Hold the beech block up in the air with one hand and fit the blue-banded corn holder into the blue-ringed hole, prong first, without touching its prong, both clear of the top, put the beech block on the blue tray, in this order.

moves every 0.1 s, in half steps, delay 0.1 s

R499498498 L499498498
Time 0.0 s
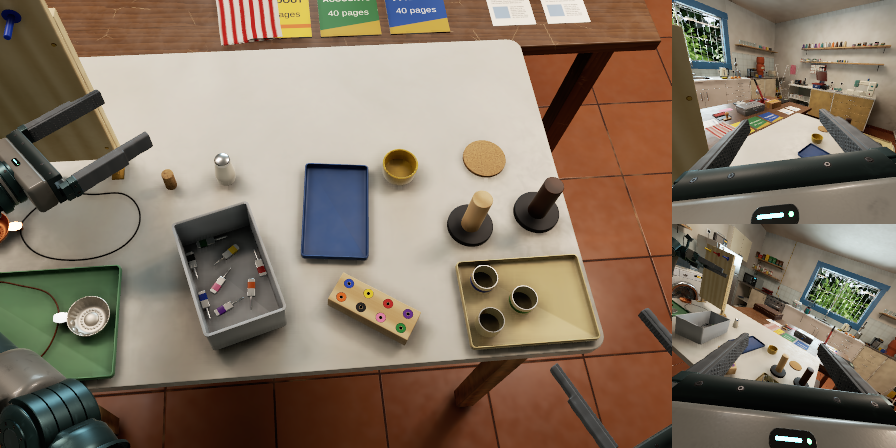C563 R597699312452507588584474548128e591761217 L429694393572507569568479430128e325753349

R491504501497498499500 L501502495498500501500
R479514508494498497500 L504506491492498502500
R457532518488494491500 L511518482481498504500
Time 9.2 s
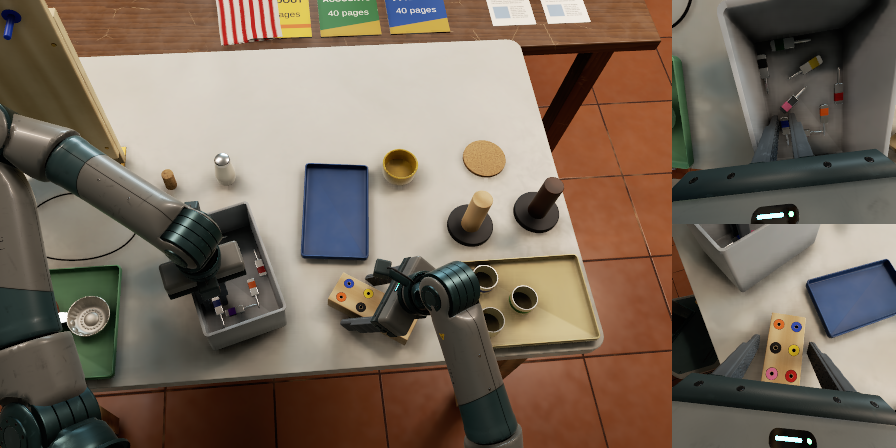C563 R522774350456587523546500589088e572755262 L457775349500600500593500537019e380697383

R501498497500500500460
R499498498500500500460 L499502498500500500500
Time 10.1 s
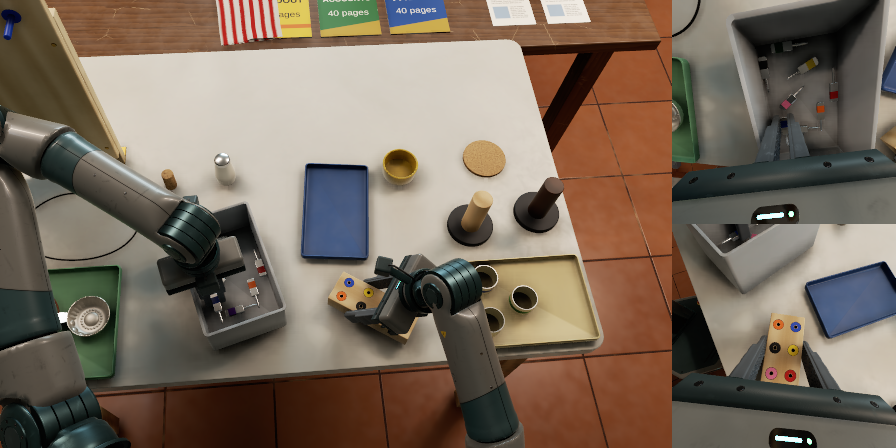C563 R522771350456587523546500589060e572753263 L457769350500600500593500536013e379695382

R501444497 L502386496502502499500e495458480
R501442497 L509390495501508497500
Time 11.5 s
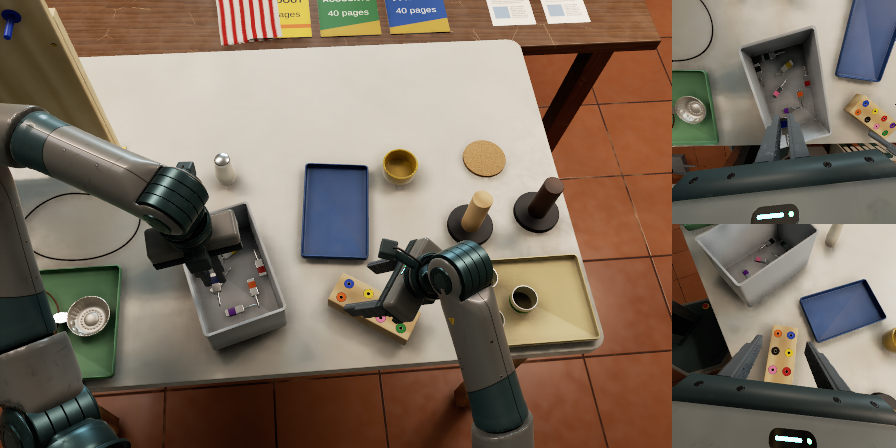C563 R522757350456587523546501589088e572743266 L461744349506600501596494526013e377685377

R500500496
R501510497
R502526496502502499500
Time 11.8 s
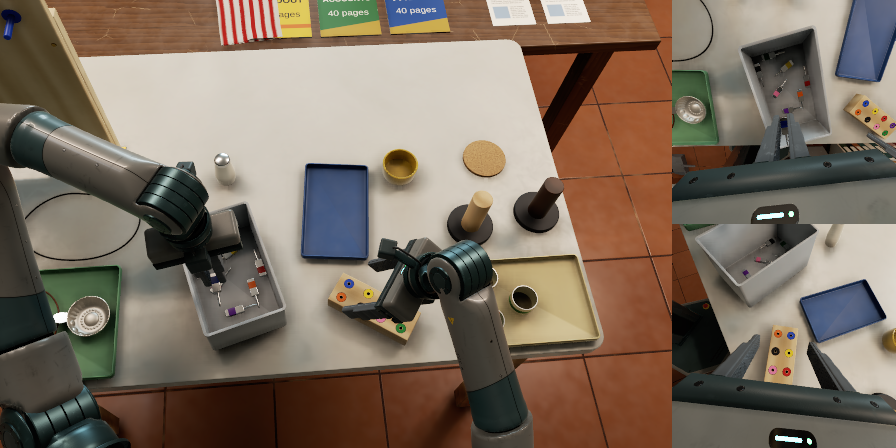C563 R522757350456587523546501589088e572743266 L461744349506600501596494526013e378685377

R505550497
R506566494503504501500
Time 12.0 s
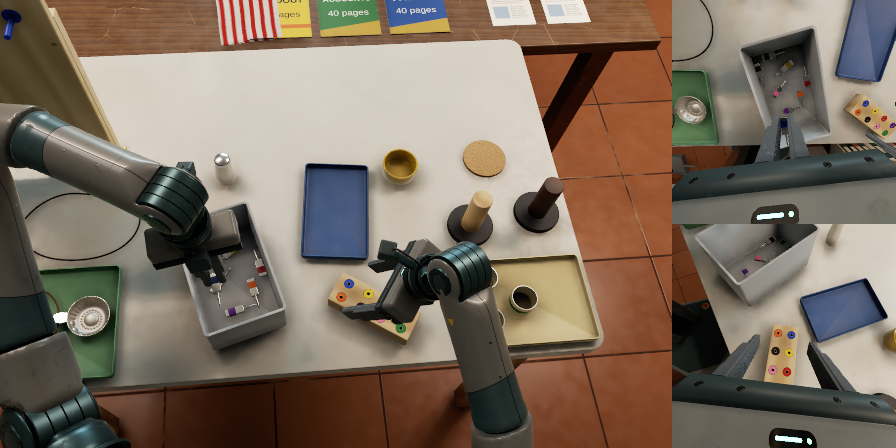C563 R522758350456587523547500589088e572744265 L461744349506600501596494526013e378685377

R504572495
R501564497
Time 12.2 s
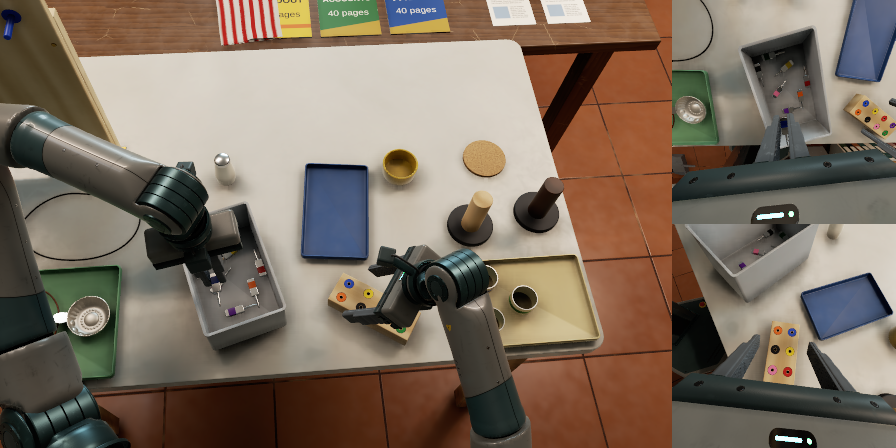C563 R523764350456587524547500588088e573748264 L461744349506600501596494526013e378685377

R496546500
R494528501
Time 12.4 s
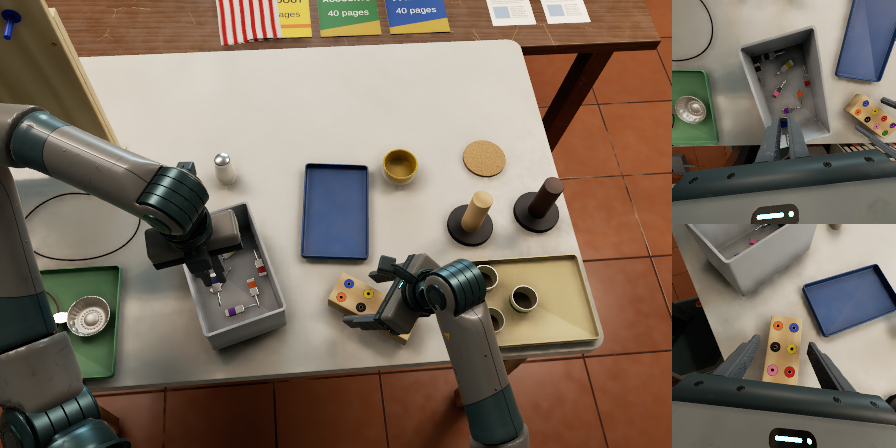C563 R523770350456586524548500588088e573752262 L461744349506600501596494526013e377685377

R497512499
R498504497
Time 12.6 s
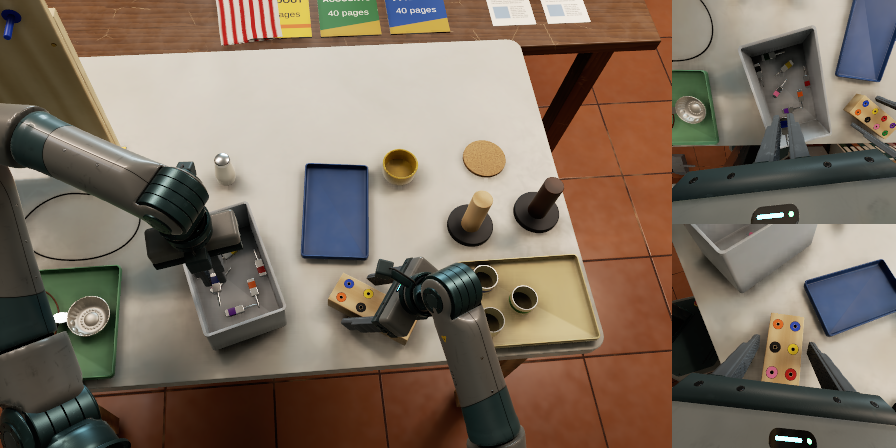C563 R523773350456586525548500588088e573754261 L461744349506600501596494526013e377685377

hold
hold
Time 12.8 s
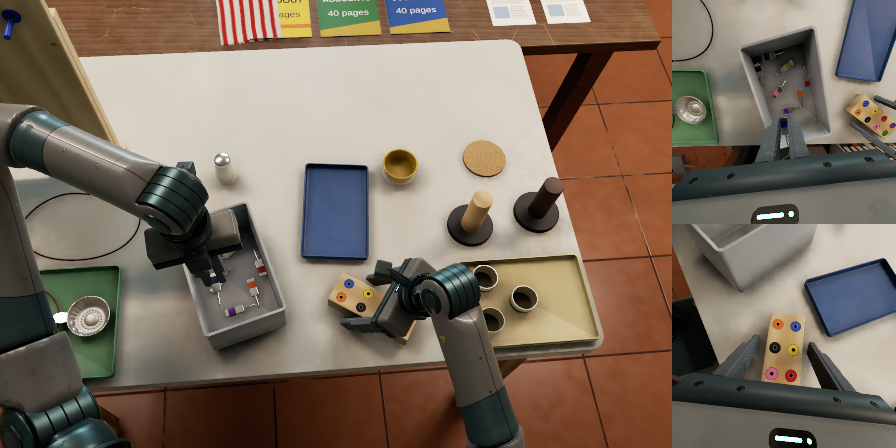C563 R522774350456586525548500588088e573755261 L461744349506600501596494526013e377685377

R499498498500500500460
R499498498500500500460
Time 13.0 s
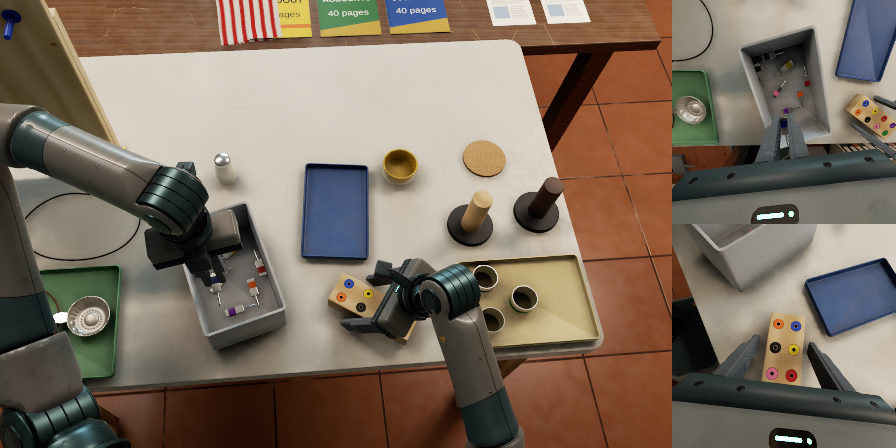C563 R522774350456586525548500588088e573755261 L461744349506600501596494526013e377685377

R499498498500500500460
R501498497500500500460
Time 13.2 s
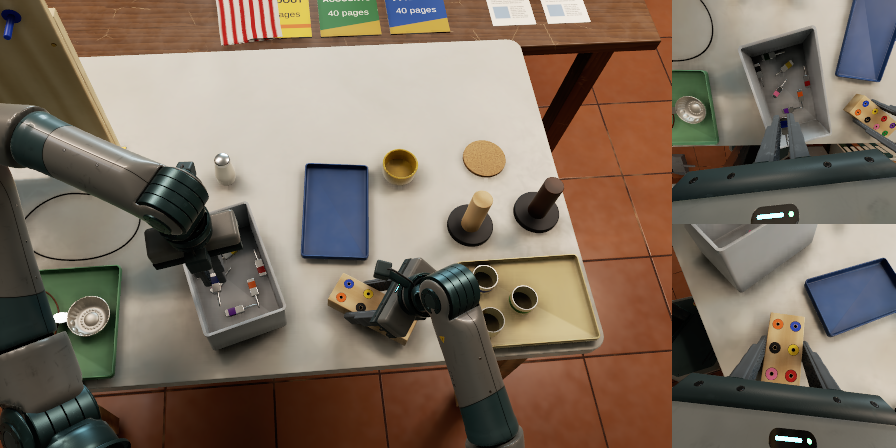C563 R522774350456586524548500588060e573755261 L461744349506600501596494526013e377685377

R501498497500500500490
R501496497500500500490 L502494496502504499500
R501490497500500500490 L509488495502508496500
R501478497 L519476493504516491500
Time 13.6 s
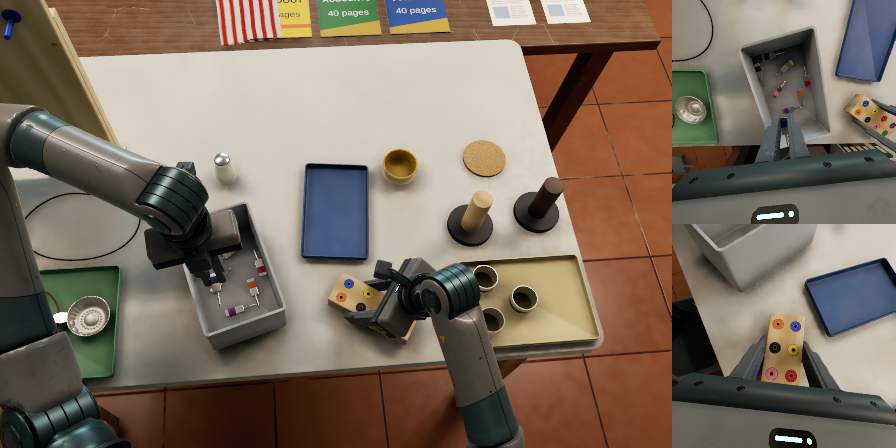C563 R522774350456586524548500588060e573755261 L461744349506600501596494526013e378685377

R499462498 L532464491505526485500
R499444498 L541456490508534482500
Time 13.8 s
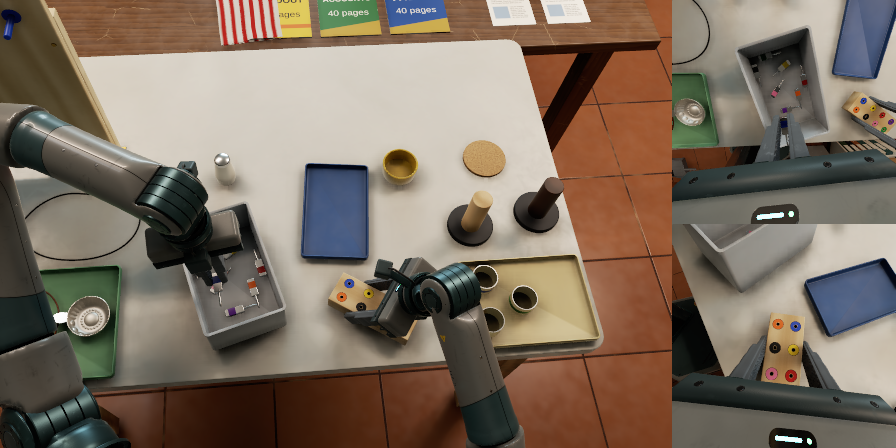C563 R523773350456586524548500588060e573754262 L462743348508600502597492522013e378685377

R499428498 L547450489509538479500
R500418496 L549446488510538478500
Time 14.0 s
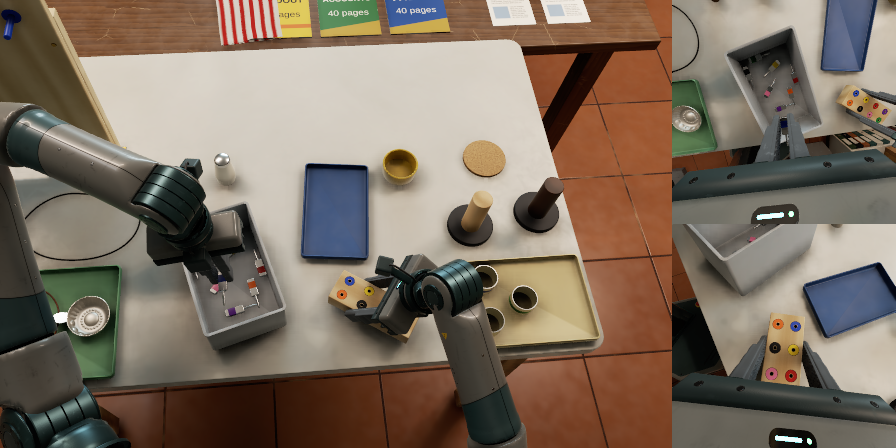C563 R522769350456586524548500588060e573752262 L465739348513599503598486512013e378684376

R500414496 L549442488512540477500
R500416496 L550440487515540478500e512494500
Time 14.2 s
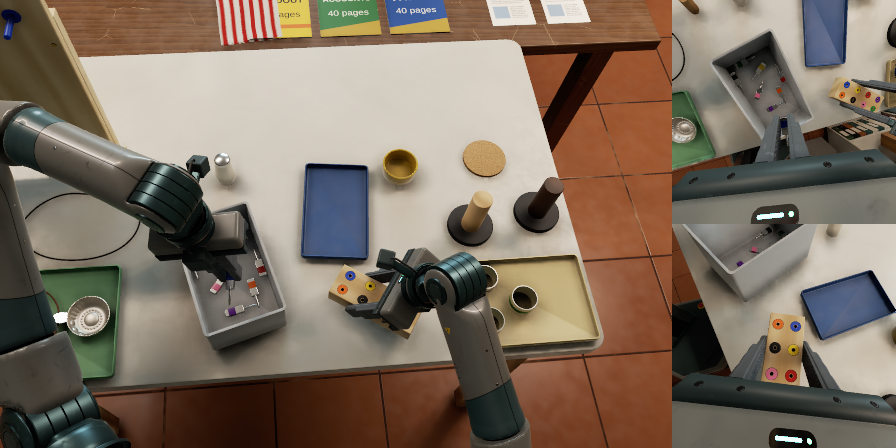C563 R522763350456586524548500588060e573747264 L469735347520598503598480501013e379683376

R497416495e500434507 L550440487516540477500
R493422488499502505500e504438500 L550440487517538478500
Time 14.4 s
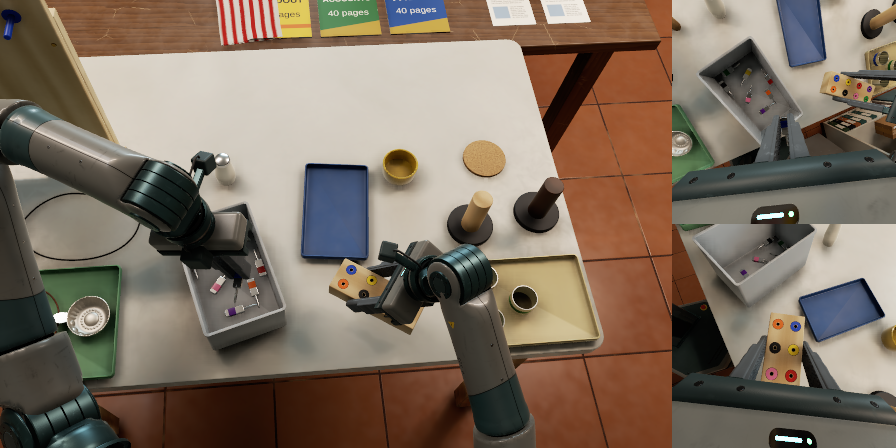C563 R522756350456586524548500588060e573742265 L474730346527596505596474488013e379681375

R486426480496504509500e506452494 L550438487517538478500
R477436469496506516500e508474493 L548436486520536479500
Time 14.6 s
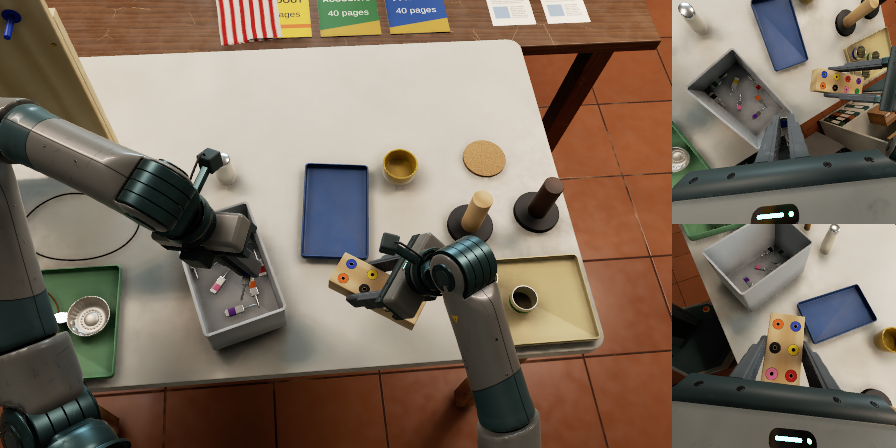C563 R522749350456586524548500588060e573736265 L478725345534594506592468475013e380681375

R471444462493508520500 L549434488520536479500
R465448456492508526500 L549434488522536478500
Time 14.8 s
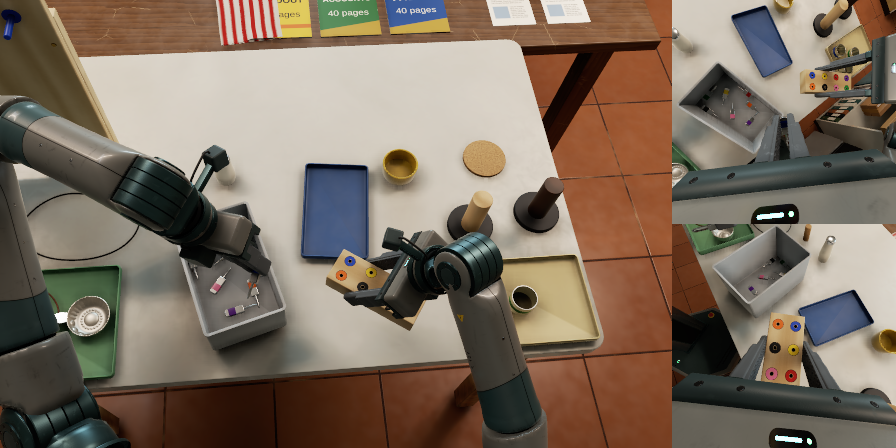C563 R520743348453585524550503587060e574733264 L482720344540591507586465464013e381679375

R464448454492508526500 L550434487523536480500
R461448453492508526500 L549434488525536479500
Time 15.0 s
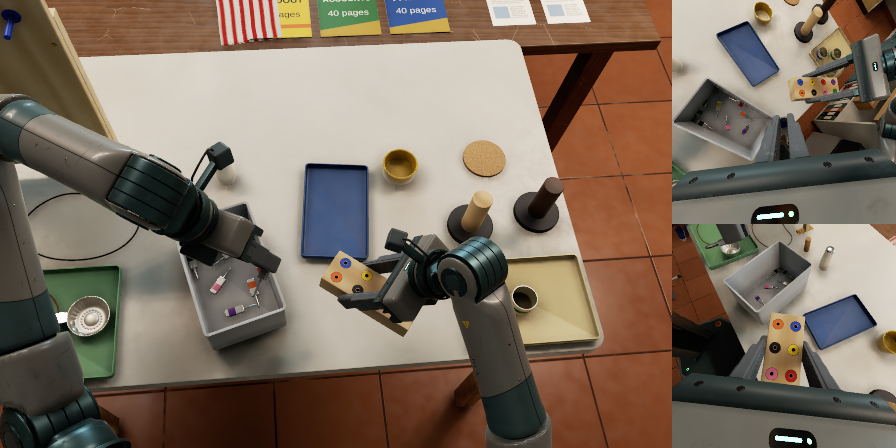C563 R518739344447582523552509585060e575733263 L486714343547588508579462452013e382678374

R464448454492508526500 L548434486526534480500
R463450452490508527500 L548436486527534479500
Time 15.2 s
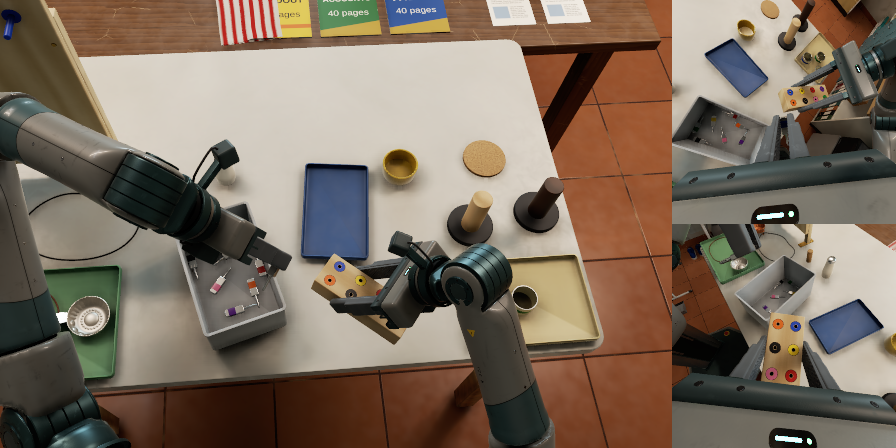C563 R514735341442578523553515584060e576734262 L491709343553585508571461442013e383677374

R464450454490506527500 L548438486529532478500e522494501
R463450452488506528500 L549442488529532478500
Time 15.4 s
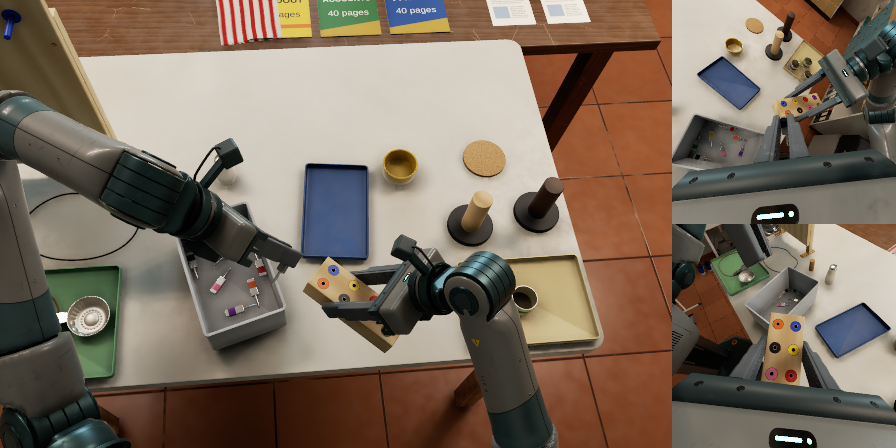C563 R511731337437574523554521582060e577735260 L495703342558581509563462432013e385675373

R464448454489506525500 L549446488530530480500
R464450454489506525500 L549450488532530479500
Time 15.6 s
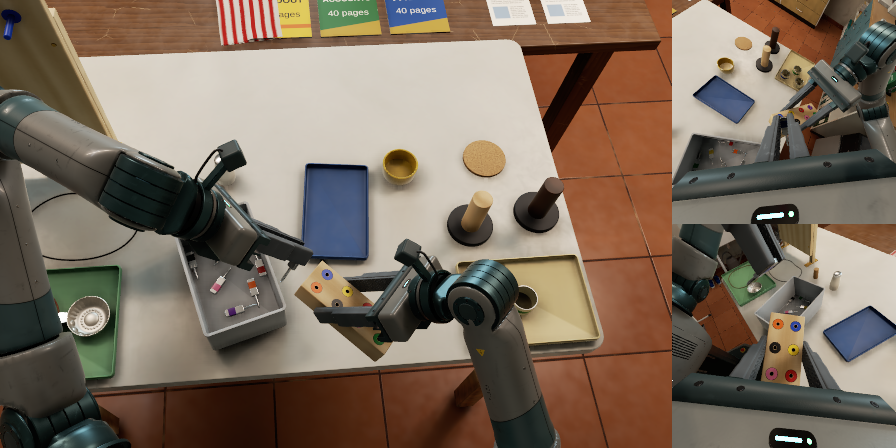C563 R508726333431569522553528580060e577736259 L499698341564576510553465423013e386675373

R467450455489504525500 L548454486533528481500
R472458461490504522500 L545460486533528481500
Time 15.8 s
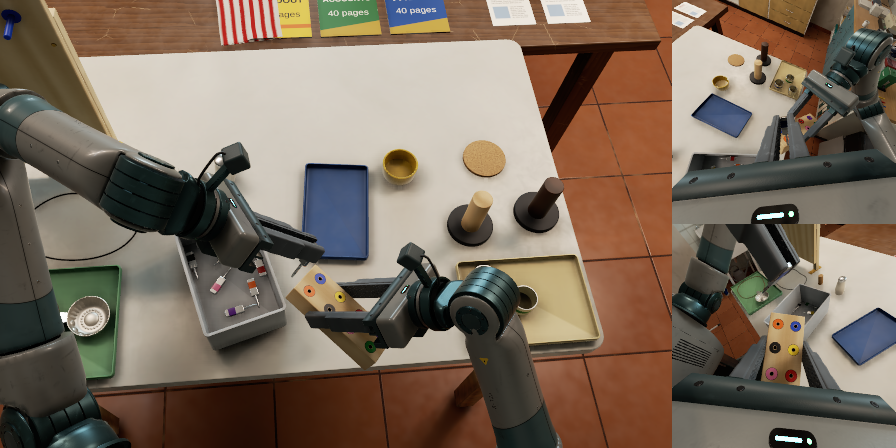C563 R505722329427565521553534578060e578736258 L503694340569571511544470416013e388674373

R478466471493502516500 L546466487535526480500
R487480482496502509500 L543478487533524481500
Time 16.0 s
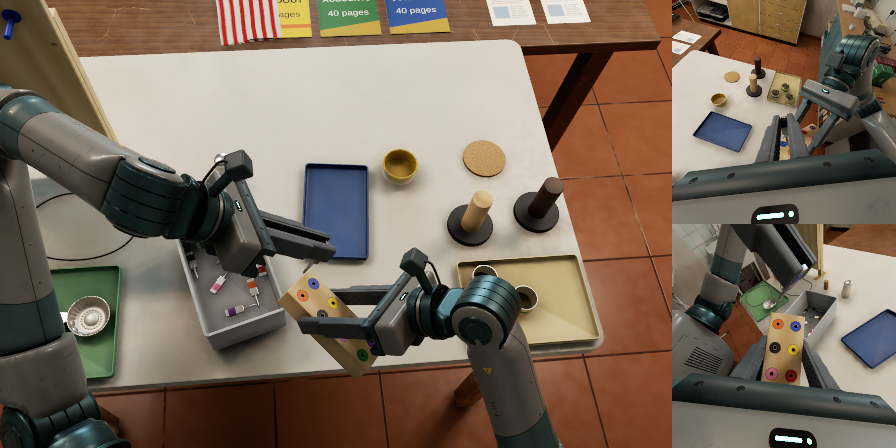C563 R502718326423560520551541576060e579737257 L507690339574566511535476410013e389673373

L535488484532522484500e516510512
R497494495 L519504484523518489500
